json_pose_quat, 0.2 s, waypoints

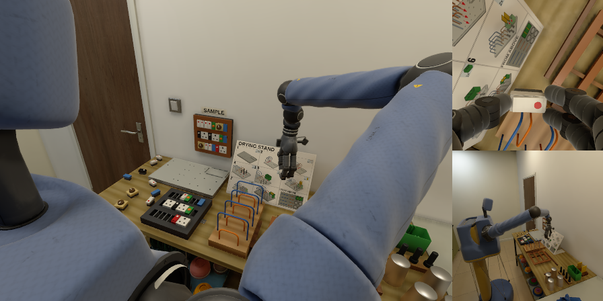R 842 -192 228, -1 0 -100, -90 -44 1, 38, tips 0 -31 176, 15 29 178, -15 30 178. Base. Camera -19 -268 738, 82 34 -45, 39 -92 2
{"arm": {"position": [0.842, -0.192, 0.228], "rotation": [0.003, 0.850, -0.527, -0.005], "gripper": 0.038, "thumb": [0.000, -0.031, 0.176], "index": [0.015, 0.029, 0.178], "middle": [-0.015, 0.030, 0.178]}, "base": [0.000, 0.000, 0.000]}

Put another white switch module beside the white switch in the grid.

{"arm": {"position": [0.806, -0.097, 0.223], "rotation": [0.001, 0.922, -0.388, -0.007], "gripper": 0.023, "thumb": [0.000, -0.010, 0.169], "index": [0.015, 0.014, 0.173], "middle": [-0.015, 0.013, 0.173]}, "base": [0.000, 0.000, 0.001]}
